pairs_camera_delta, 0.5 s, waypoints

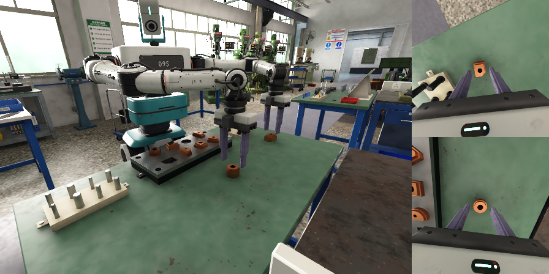R 91 76 643, 2 93 36, 73 23 -65, 64. L 315 -37 922, 2 93 36, 55 29 -78, 54. Base. Camera 1184, -2 -93 -36

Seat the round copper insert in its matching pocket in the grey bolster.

R: position x=+0 y=+28 z=+12 rotation rx=+0.0 ry=-0.5 rz=-0.2 | L: position x=+0 y=+27 z=+11 rotation rx=+0.0 ry=+0.5 rz=+0.2
